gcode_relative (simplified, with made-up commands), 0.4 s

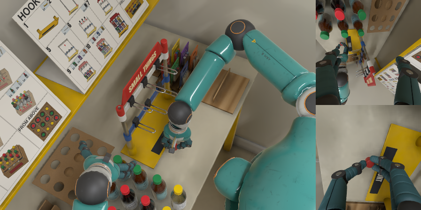R 389 -125 48, 7 2 -100, 96 27 7, 8, tips 0 -12 144, 12 12 146, -12 15 146. L 481 94 303, 36 -54 -76, 93 12 35, 126, tips 0 75 145, 12 -74 147, -12 -74 147. Base. Camera 118 352 1208, 30 -44 -85, -88 -48 -6

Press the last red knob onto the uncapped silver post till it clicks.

T1 G91 G1 X-15.0 Y15.7 Z80.3 A0.1 B-0.3 C0.8 S0.0
